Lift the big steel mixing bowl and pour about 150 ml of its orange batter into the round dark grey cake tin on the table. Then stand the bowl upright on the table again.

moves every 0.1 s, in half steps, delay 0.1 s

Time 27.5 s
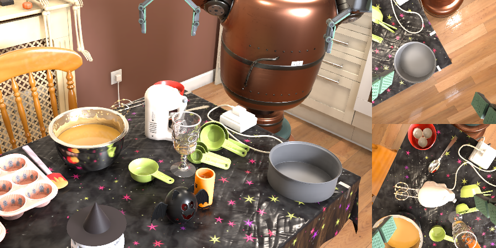C531 R493623595500600500600500501138e449585667 L619611544500600500600500501138e677561610

hold
R496500501499502498500 L506502500501500502500
R489502499497506497493 L515506500500502506500
R479506498493512492500 L530512497501504516500
R465510496490520486488 L547520496502506527500
R452516493486528481500 L565528493502510535500
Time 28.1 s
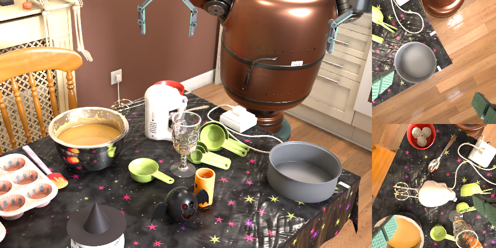C531 R492623595502600499600498499131e448587668 L620611544497600500600503501138e680562610

R439518491483534478491 L579536491504512541500
R433520491480538477500 L585538491503512545500e616556526
R431518492478538475490 L589540490504512547500
R431518492478540475500 L589538492504512549500
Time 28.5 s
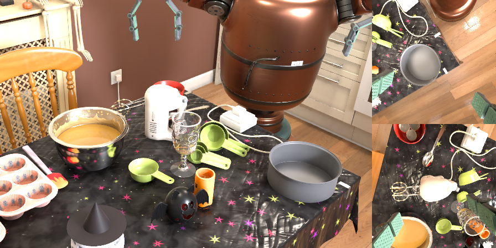C531 R483626593513599489597485482118e444597677 L632617542476597502597524495138e698570613

R431518492480538475490 L589538492504512549500
R430520490480538477500 L587536491506512546500
R430520490480538477490 L581536490504512543500
R430520490480540477500 L565528493504510534500
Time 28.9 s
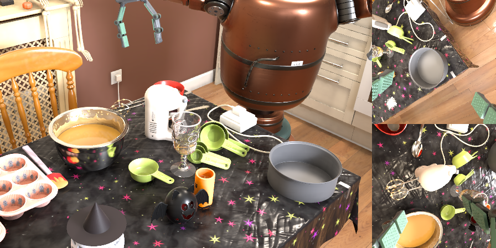C531 R471629592523594474588468464105e442608687 L646623541451587507586550489138e713581618

R431520492480540475490 L547520496501506525500e525528507
R430520490480540475500 L529512498500504515500
R428520490480538475492
R428526490480538475500 L506502500501500502500
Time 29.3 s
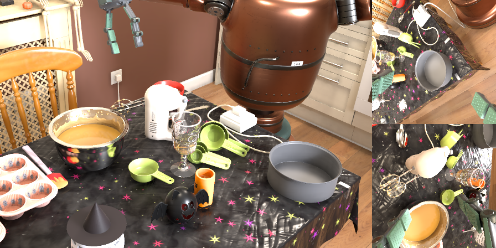C531 R460632590528586458572452450091e443617697 L656627540437577510576564486138e719587619

R428532490478538475495 L502500499
R431544492478540475500e520544561
R431556492479540477497e525524570
R431572492480540477500e526498572
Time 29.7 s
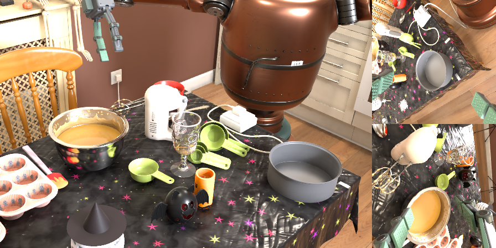C531 R448637588530576442552436443083e445625705 L656628540436577510575564486138e719588619

R428586490480540477500e525476568
R433594491480536477500e525462561
R438600496481534479500e517452543
R449592497485528484500e512454526
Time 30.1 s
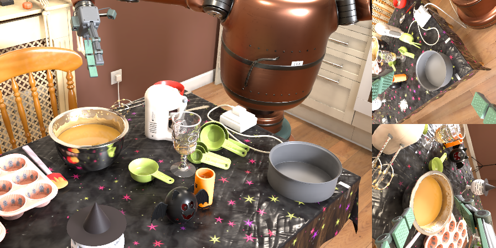C531 R437650585526565429530424442080e449623716 L656627540437577510575564486138e719587619

R463570494490522488500e505460509
R477544499494514493500e503468503
Re499484498
hold
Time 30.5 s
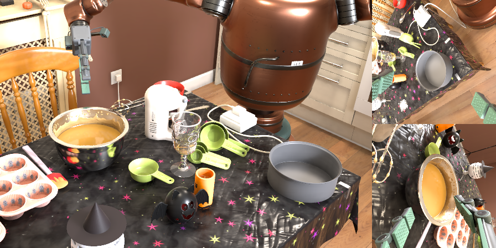C531 R430663585521558421515418444080e451616719 L656627540437577510575564486138e719588619

hold
hold
hold
hold
hold
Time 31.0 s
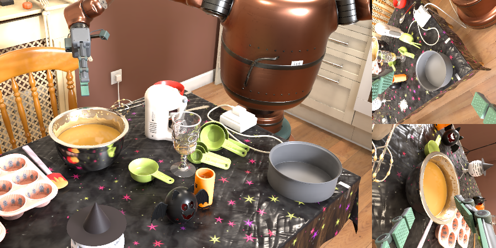C531 R429664585520558421514418444080e451616719 L656627540437577510575564486138e719588619

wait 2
R503510495e498484492
R504522486e495468483
R508546472e487458462
R509568462e480466448
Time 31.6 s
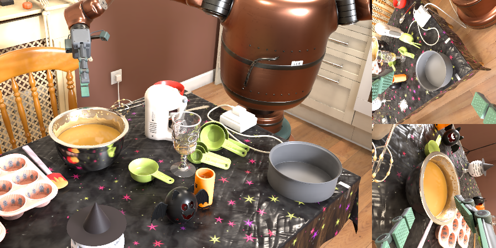C531 R429666584520558421514418444080e450614718 L656627540437577510575564486138e719588619

R511586453e474484433
R512596448e475494430
R513594446
R514588448
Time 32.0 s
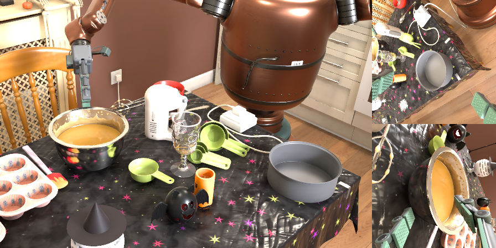C531 R431678577521557421514418444080e447610708 L656627540437577510575564486138e719588619

R511572453
R509556460
R507540467e490494445
R507528475500500500500e493482448
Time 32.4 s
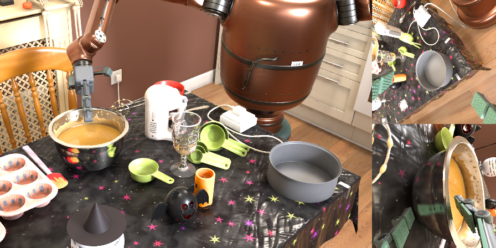C531 R433691569520557421514418444080e443611697 L656627540437577510575564486138e719588619

R504516484e496478459
R502508493e498488478
hold
hold
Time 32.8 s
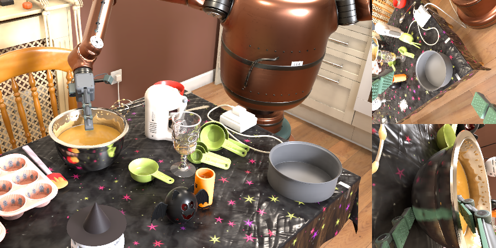C531 R434695565520557421514418445080e443609690 L656627540437577510575564486138e719588619

hold
hold
R500498500500500500468
hold
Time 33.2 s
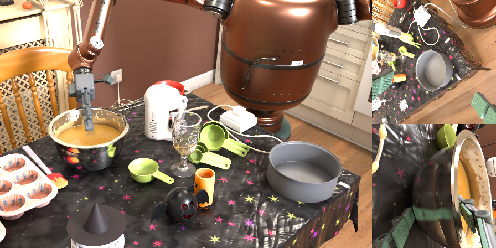C531 R434695565520557421514418444080e443609690 L656627540437577510575564486138e719588619

hold
hold
hold
hold
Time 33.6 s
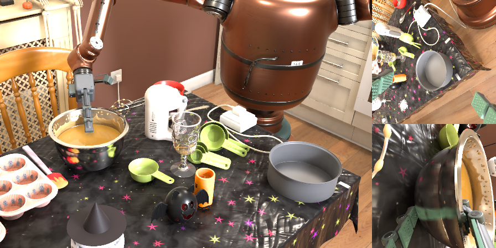C531 R434696566520558421514419443066e443609690 L656627540437577510575564486138e719588619

hold
hold
hold
hold
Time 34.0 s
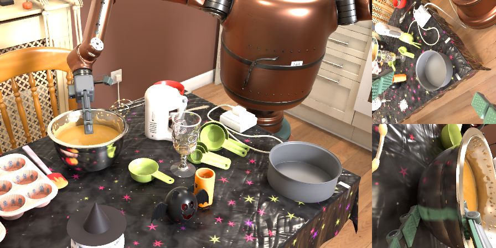C531 R434697565520561423514421441057e443606687 L656627540437577510575564486138e719588619

R501480502
R501474504492500500500
R500464506
R500454508494500500500
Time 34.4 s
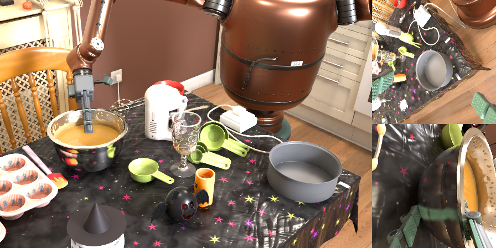C531 R434697565520562424515422440055e443606686 L656627540437577510575564486138e719588619

R501450510494500500500
R500450508494502500500 L503500503
R500448508
hold
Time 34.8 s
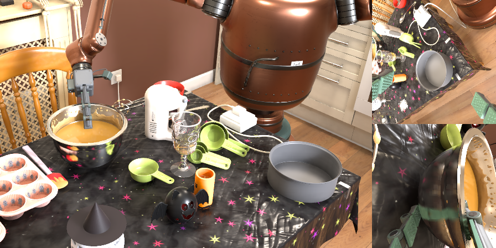C531 R434693566519565427515424437055e443602687 L656627540437577510575564486138e719588619

R503464503487500500500
hold
hold
R503482503
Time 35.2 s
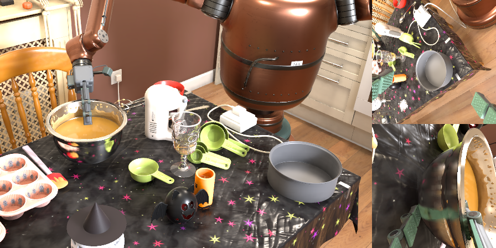C531 R433690566519565426515424437055e444601689 L656628540437577510575564486138e719588619

R504480505
R502470506
R504454505
R504426505
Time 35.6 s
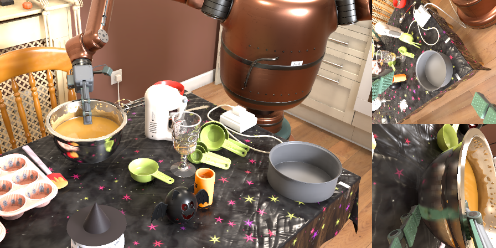C531 R433689566519565426515424437055e444601689 L656628540437577510575564486138e719588619

R506400505
R505372503485500498500
R505354503
R504344501483500499500
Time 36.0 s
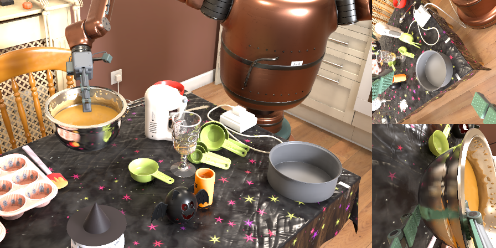C531 R433676567519566427515425436055e445599694 L656628540437577510575564486138e719588619

R509342502483498499500
R521346500483496499500
R539350497483492499500e508510533
R567368493485488500500e505510524
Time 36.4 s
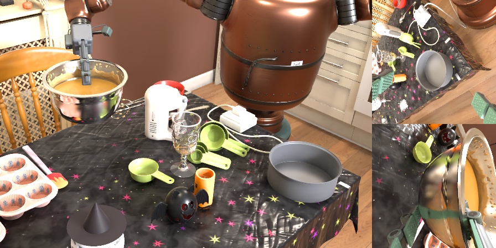C531 R435653567519565426516424438055e447597701 L656628540437577510575564486138e719588619

R595392490487482500500
R619422487489478499500
R634448487489474499500
R640466485492472500500
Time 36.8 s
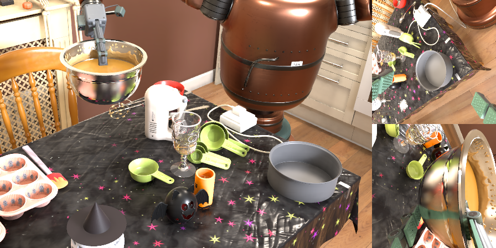C531 R449639565525565428523424439054e447597702 L656628540437577510575564486138e719588619

R642476487492472500500
R642480487494472500500e493502475
R640480487493474498500e493502469
R640478487493474498500e492500461
